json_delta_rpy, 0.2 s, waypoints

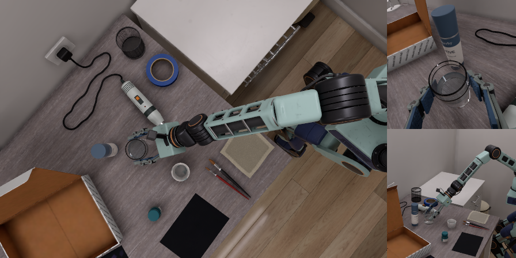R 528 624 63, 43 64 -63, 82 -57 -1, 69. Camera 408 487 1047, 2 -3 -100, -76 -65 1

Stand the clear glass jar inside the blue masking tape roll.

{"arm": {"position": {"x": 1.9, "y": -3.7, "z": 33.0}, "rotation": {"roll": 0.2, "pitch": -0.2, "yaw": 1.4}, "grip": 0.38}}
